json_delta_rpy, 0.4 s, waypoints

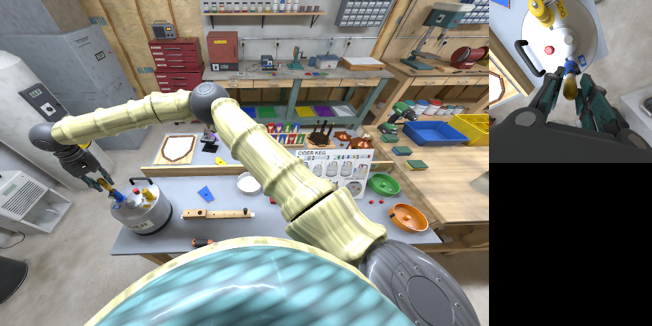R 676 379 322, 0 1 -100, -49 87 0, 29. Base. Head -20 48. Camera 124 -27 861, 63 -23 -74, -34 -94 0

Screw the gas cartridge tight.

{"arm": {"position": {"x": 0.6, "y": 0.2, "z": -0.8}, "rotation": {"roll": -0.6, "pitch": -0.2, "yaw": 18.2}, "grip": 0.13}, "head": {"pan": 0.2, "tilt": -0.1}}
